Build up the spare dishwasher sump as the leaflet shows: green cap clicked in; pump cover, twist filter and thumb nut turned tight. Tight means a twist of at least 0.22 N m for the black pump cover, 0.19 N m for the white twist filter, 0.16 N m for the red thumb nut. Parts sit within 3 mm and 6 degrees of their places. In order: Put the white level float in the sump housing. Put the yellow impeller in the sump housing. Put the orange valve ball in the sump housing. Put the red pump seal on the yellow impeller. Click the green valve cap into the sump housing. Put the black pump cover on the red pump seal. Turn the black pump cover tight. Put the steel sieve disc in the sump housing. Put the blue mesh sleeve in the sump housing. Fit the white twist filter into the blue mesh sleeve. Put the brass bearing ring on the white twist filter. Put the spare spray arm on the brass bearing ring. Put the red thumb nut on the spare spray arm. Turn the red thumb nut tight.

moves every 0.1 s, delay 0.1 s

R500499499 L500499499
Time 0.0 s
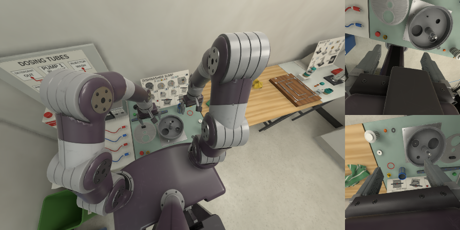C560 R526648347500600500406500465094e530536303 L467654332500600501594500535094e455544287

B499495499
B497484495
B495469490
L506499499 B493457486
R508501500 B492449484
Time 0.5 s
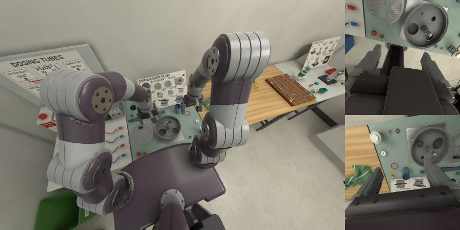C559 R528648347501600501406501465094e531536304 L468654332501600501594499535094e456544287

B492449484
B493454486
B494466489
B497482494
hold
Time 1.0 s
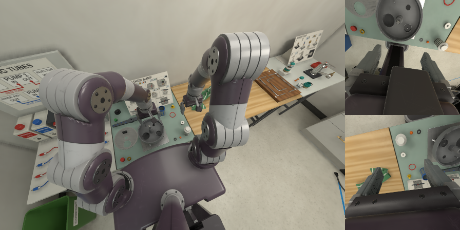C560 R525648346499600500406499465094e525536302 L465654331499600500594500535094e450544286

hold
hold
hold
hold
hold
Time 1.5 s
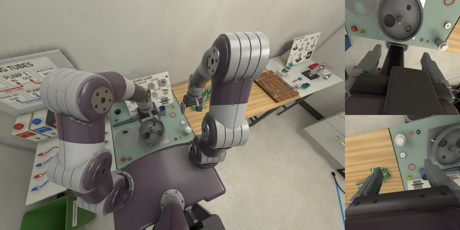C560 R527648347500600500406500465094e531536304 L467654332500600501594500535094e456544287

hold
hold
hold
R499501499 L499502499
R500508499e500509500 L500508499e500509500
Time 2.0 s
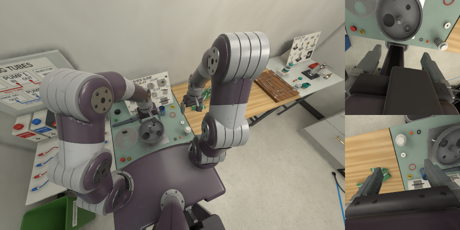C560 R526648347500600500406500465094e530536304 L467654332500600501594500535094e455544287

R501516499e500518499 L501516499e500517499
R500523498e500523500 L500523498e500523500
R499526499e500524505 L500526499e501524503
R499526498e500523504 L499526499e501524503
R500522499e500522501 L499522499e500522501
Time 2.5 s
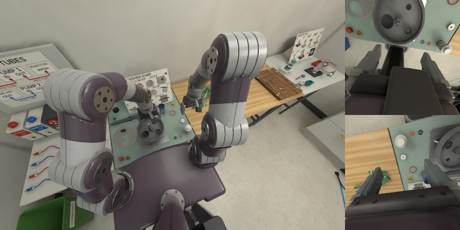C560 R526650347500600500406500465094e530536305 L467655332500600501594500535094e455544288

R500519499e500521499 L499519498e500520499
R500518498e500520499 L500518498e500520499
R499517498e500519498 L500517498e500520498
R499512499e500517494 L500512499e499517496
hold
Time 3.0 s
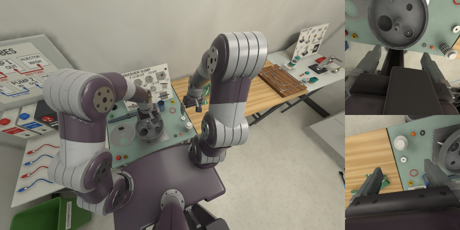C560 R526649347500600500406500465094e530535305 L467655332500600501594500535094e455543288

hold
R500499498
hold
hold
R499506501500500500462 L494501497500498500500
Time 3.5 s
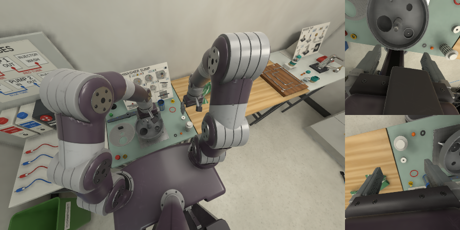C560 R526648347500600500406500465094e530536303 L467653332500600501594500535094e455544287

R498514504 L486503495500495500500
R496526510 L475506493500491500500
R495537515500499500500 L464509491500488500500
R495546518 L456511489500485500500
R494550518 L452511488500483500500
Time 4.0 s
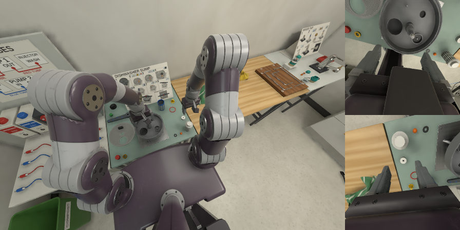C560 R525661352500600499407500464056e529542315 L455657329501600501588499548094e450544288

R494552519501499500500 L449511487500483501500
R494550519 L449512487500483501500
R495548517 L449512486500482501500
R495542516 L450512487499482501500
R497532511 L450512487499482501500
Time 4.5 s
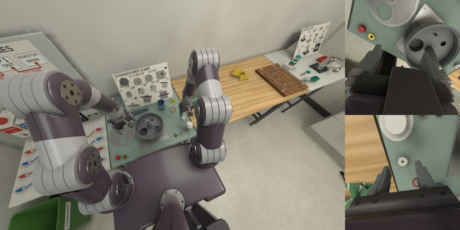C560 R523688362500600499407499463056e526563337 L429663323501600501568499574094e437545288

R498520507 L450511487500483501500
R499508503501499500500 L454510487500484502500
L458509488500486502500
L470507492500490501500
L481504495500493501500
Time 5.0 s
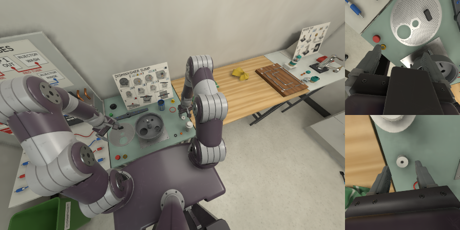C560 R522696365500600499407500463056e525572343 L405669317501600500544499590094e422550289

L491502497
hold
hold
hold
hold
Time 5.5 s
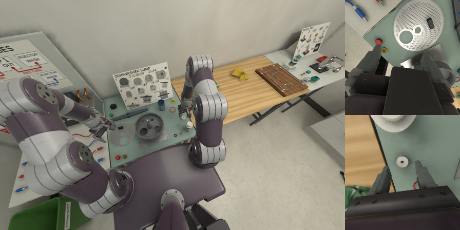C560 R522696365500600500407500463056e525572343 L402670316500600500540500591094e418551288

hold
R500499498 L501499499
hold
hold
R501499499 L500499499
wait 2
R500503499
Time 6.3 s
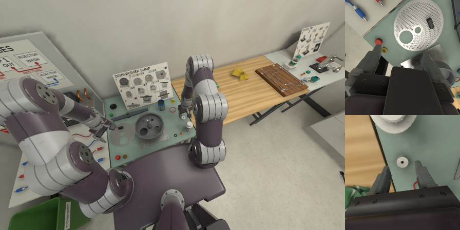C560 R522696365500600500407500463056e525572343 L402670316500600500541500591094e419551288

R500508499
R500515499
R500520500
R500520500501500501500
R501516499
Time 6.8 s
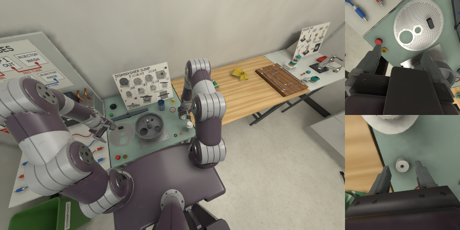C560 R522703365500600500407500463056e524577346 L402670317500600500541500591094e419551288

R501512498
R500509499
R500505499
hold
hold
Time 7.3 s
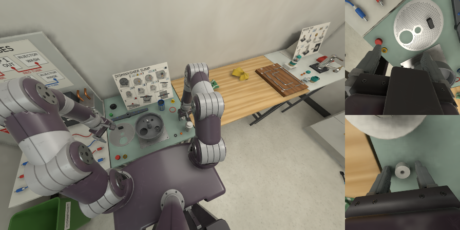C560 R522708365499600500407499463056e524583348 L402670316500600500541500591094e419551288

R500499499500500500460
R500499499500500500460
R500499499500500500460
R500499499500500500490
R500498499500500500490
R500493499500500500490
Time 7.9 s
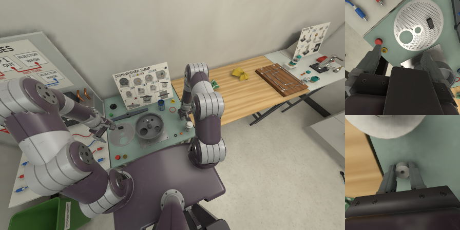C560 R522708365499600500407499463030e524583348 L402670316500600500541500591094e419551288

R499486499
R493474499500499500500
R486464499500498500500
R474460498500496500500
R464462497500494500500
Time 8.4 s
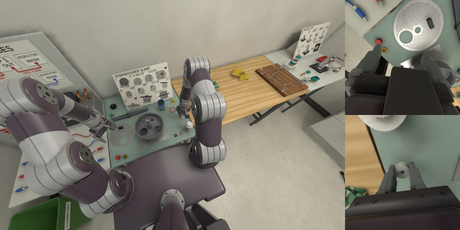C560 R518696365499600501408500461030e522574344 L402670316500600500541500591094e418551288

R456468497499493500500
R452472497499492500500
R451476497499492500500
R450477497500492500500
R449477496500492501500
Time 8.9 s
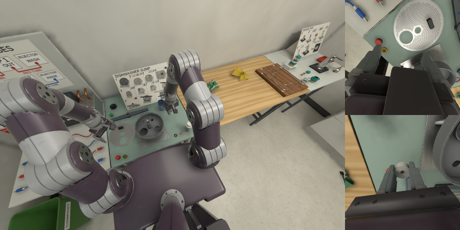C560 R494681364501600500414501449030e509563334 L402670317500600500541500591094e419551288

R450478495499492501500
R450478494499492501500
R450479493500492501500
R449481490500491501500
R450483485500491501500
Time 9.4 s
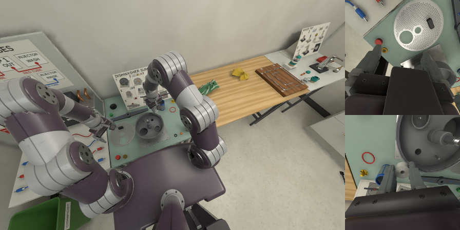C560 R467669361500600501422501437030e497560326 L402670317500600500541500591094e419551288

R455492477500491501500
R460503471500492501500
R472520476500494501500
R485533485499496501500
R495530494
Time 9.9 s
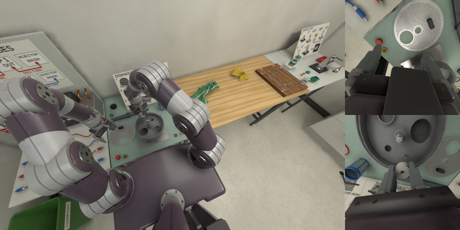C560 R448672350500600500432501427030e486563319 L402670317500600500541500591094e419551289

R500521498
R501510499
hold
hold
hold
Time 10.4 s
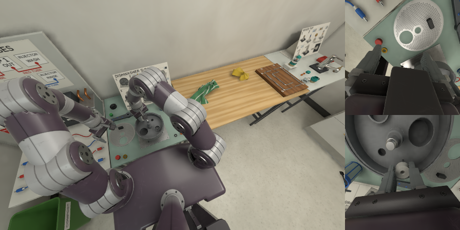C560 R447680349499600500432500426030e482569321 L402670316500600500541500591094e419551288

hold
hold
R502499500
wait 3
R501500499
R501502499
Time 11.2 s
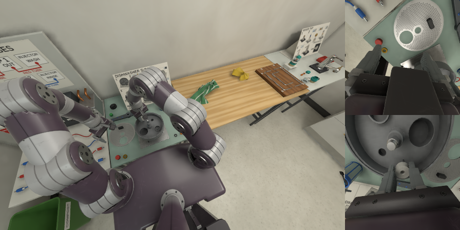C560 R447680349500600500432500426030e482569321 L402670317500600500541500591094e419551289

R501503498
R501503498
R501504498
R501505499
R501505499
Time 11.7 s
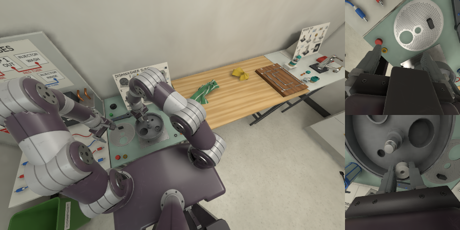C560 R447681349500600500432500426030e481570321 L402670317500600500541500591094e419551289

R501505499
R501505499
R501505499
R501504500
R501504500
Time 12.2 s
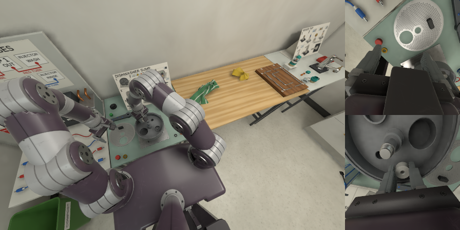C560 R447685349500600500432500426030e480573321 L402670317500600500541500591094e419551289

R501505500
R501505499
R501505499
R501505499
R502505500
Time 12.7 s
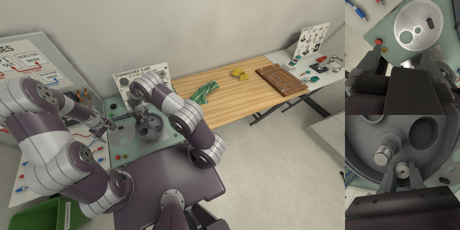C560 R447688349500600500432500426030e480575322 L402670317500600500541500591094e419551289

R502505500
R501505499
R501504499
hold
hold
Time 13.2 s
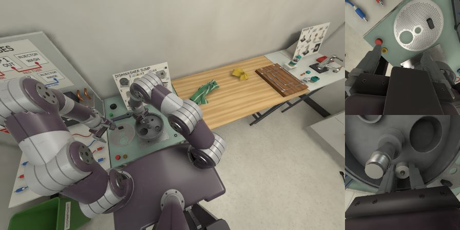C560 R447691349500600500432500426030e479577323 L402670317500600500541500591094e419551289

R501500500500500500511
hold
hold
hold
R501499499
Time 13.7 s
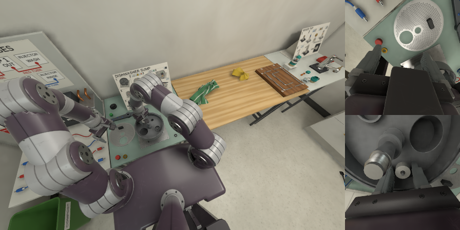C560 R447691349499600500432499426041e479577323 L402670317500600500541500591094e419551289

hold
R501498499
R501492499
R502484500
R505472504
R511465509500500500496
R519465520
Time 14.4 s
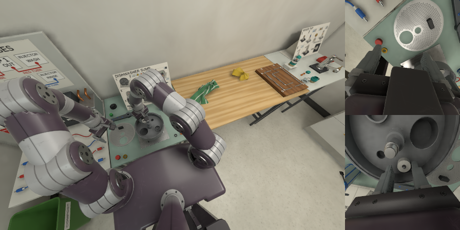C560 R448682350499600500432499426040e481572322 L402670317500600500541500591094e419551289

R528473529
R534485536
R536496538
R536502538
R537504539
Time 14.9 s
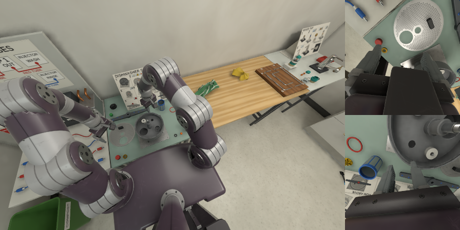C560 R463673367499600500432499426037e492566328 L402670317500600500541500591094e419551288

R537505539501499499500
R537506538
R537505539
R537505539 L501499499
R536507539
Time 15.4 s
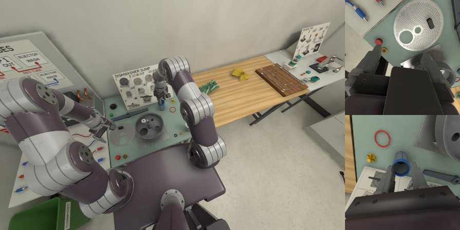C560 R482676387500600500433499426037e503571339 L402670316500600500541500591094e419551288

R535510538
R534516536501499500500
R531523532
R524530524
R515532516
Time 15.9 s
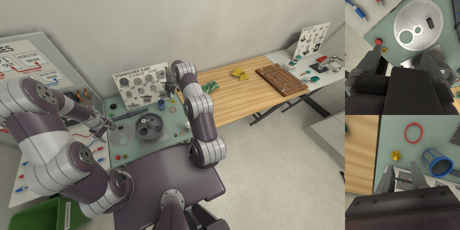C560 R498685406499600500434499425037e513585350 L402670316500600500541500591094e419551288

R507526506
R503516501
R500507499
R500502499
hold
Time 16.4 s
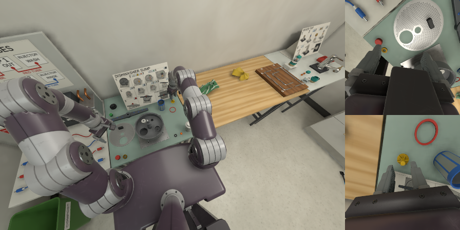C560 R501694409500600500434500425037e515596354 L402670316500600500541500591094e419551288

hold
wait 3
R499499498
hold
R500499499
hold
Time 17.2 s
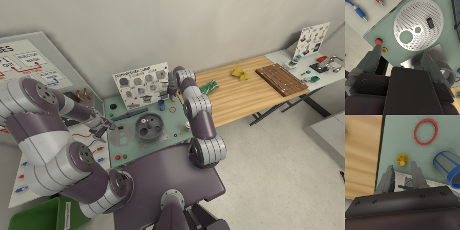C560 R501695408500600500434500425037e514596354 L402670316500600500541500591094e419551288

hold
R500502499
R500507499
R500513499
R500518500
R500517499
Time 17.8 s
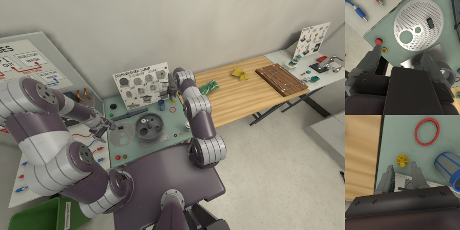C560 R501698409500600500434500425037e514599354 L402670316500600500541500591094e419551288

R501513499
R501507499
hold
hold
R500499499500500500463
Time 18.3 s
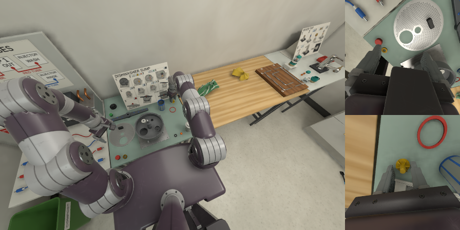C560 R501704409500600500434500425037e514604355 L402670316500600500541500591094e419551288

hold
hold
hold
hold
R500495498
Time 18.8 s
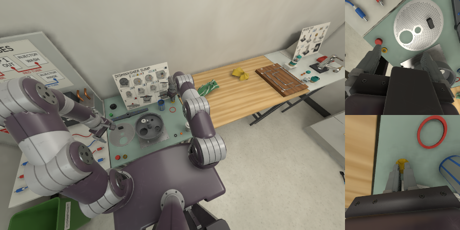C560 R501704409500600500434500425012e514605355 L402670316500600500541500591094e419551288

R499489495
R497482486
R495476474
R493473464
R492473456
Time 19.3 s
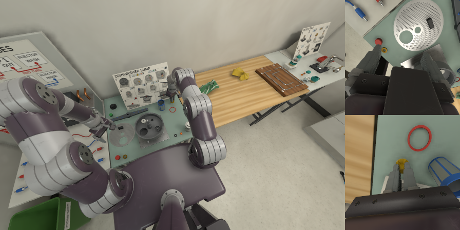C560 R499696402500600501434501425012e513594352 L402670316500600500541500591094e419551288

R491474453
R491474452499499500500
R491475452
R491476451
R490476451
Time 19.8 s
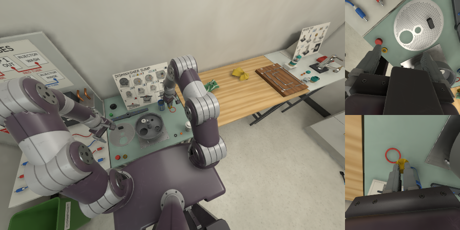C560 R494683378500600502434501425012e509571340 L402670316500600500541500591094e419551288

R489477452e492469474 Le500500500
R488477452498499500500
R487478452
R484480453
R480481454
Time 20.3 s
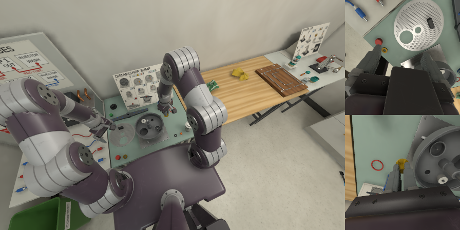C560 R487672353500600501435501424012e506556325 L402670316500600500541500591094e419552288

R474490458499499500500
R468502464
R472518474
R482531485
R492531493
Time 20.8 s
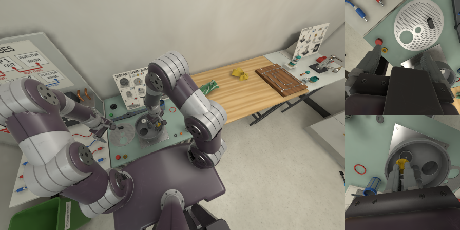C560 R474674336500600501435501424012e497553314 L402670317500600500541500591094e419551289

R498522497
R500511498
hold
R501500499
hold
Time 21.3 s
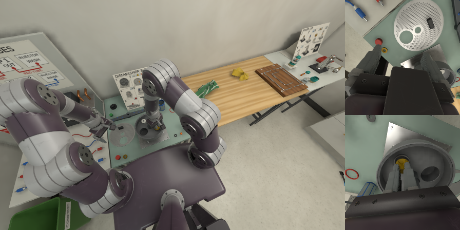C560 R472682335499600500435500424012e491560317 L402670317500600500541500591094e419551289

hold
hold
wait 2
R501500500
hold
hold
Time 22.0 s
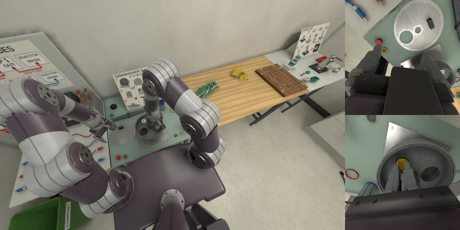C560 R472682335500600500435500424012e491560317 L402670317500600500541500591094e419551289

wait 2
R501501499
R501502499
R501503499
R501503500
R501504500
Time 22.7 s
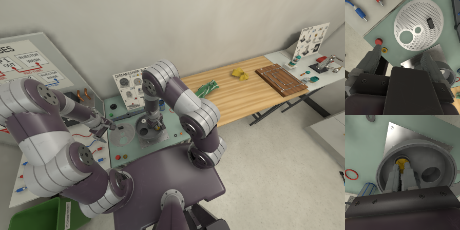C560 R472683335500600500435500424012e491561317 L402670317500600500541500591094e419551289

R501505500501500500500
R501505499
R501505499
R501505499
R501505499
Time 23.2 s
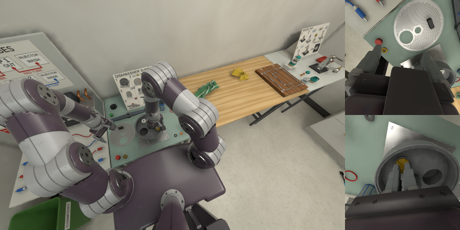C560 R472686335500600501435501424012e490563318 L402670317500600500541500591094e419551289

R501505499
R501505499
R501505499
R501505499
hold
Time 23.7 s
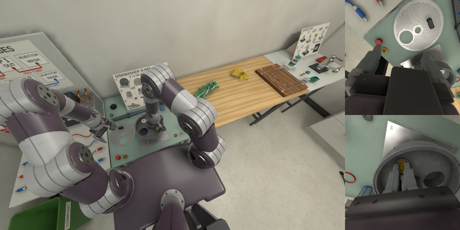C560 R472689335500600501435501424012e489566319 L402670317500600500541500591094e419551289

hold
hold
R501499499500500500510
hold
hold
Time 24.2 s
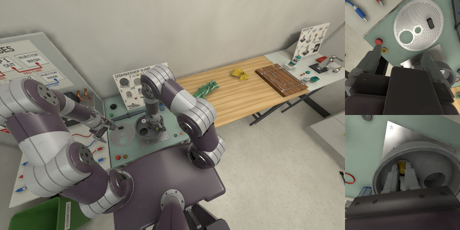C560 R472690335500600501435501424022e488566320 L402670316500600500541500591094e419551288

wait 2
R501500500
R501496500 L504499500500502500460
R501490499 L510499500500505500460
R504479499500501500500 L522499502500511500460
R509467499500503500500 L536499504500518500486
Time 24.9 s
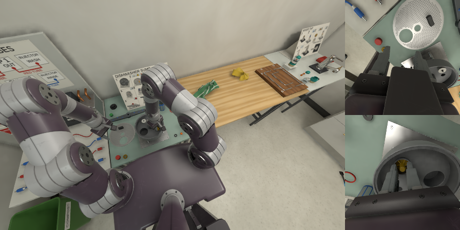C560 R472687335500600501435501424022e489565319 L405670317500600500545500589047e420551289

R518460499500507500500 L547499505500524500500
R531461498500512500500 L553499505500527500500
R542469497499516500500 L555499506500529500500
R549478496499519500500 L556500507500529499500
R553486496499521499500 L556500507500530499500
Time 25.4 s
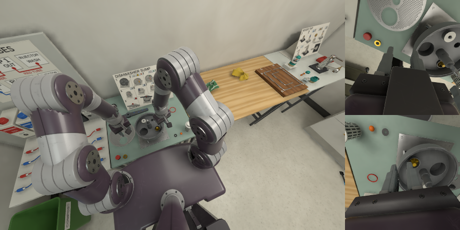C560 R486669334499600501422500438022e503549313 L430670320499600500580501560042e434550292

R555490496500522499500 L556500507500530499500
R554492496500522499500 L555500506500529498500
R555492495500522499500 L556500506500529498500
R556493495500522499500 L556500506500530499500
R556493496500522499500 L556499507500530499500
